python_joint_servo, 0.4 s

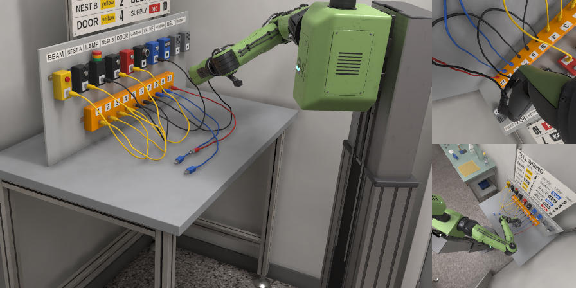R joints -29 79 134 -103 -3, 325 -529 190, -16 -98 -8, 84 -9 -54, 3, tips 17 34 107, 18 58 108, 7 45 62, -10 43 56. Torso joints 733. Base. Camera 460 1210 676, -10 -91 -40, -99 8 6
arm.servo_j([-0.511, 1.385, 2.342, -1.795, -0.059])
arm.gripper.move(0.003)
arm.move_thumb(0.017, 0.034, 0.107)
arm.move_index(0.018, 0.058, 0.108)
arm.move_middle(0.007, 0.045, 0.062)
arm.move_ring(-0.010, 0.043, 0.056)
torso.move(0.733)
base.move(0.000, 0.000, 0.000)

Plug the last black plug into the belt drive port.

arm.servo_j([-0.240, 1.176, 2.427, -1.603, -0.291])
arm.gripper.move(0.000)
arm.move_thumb(0.020, 0.054, 0.095)
arm.move_index(0.023, 0.040, 0.096)
torso.move(0.735)
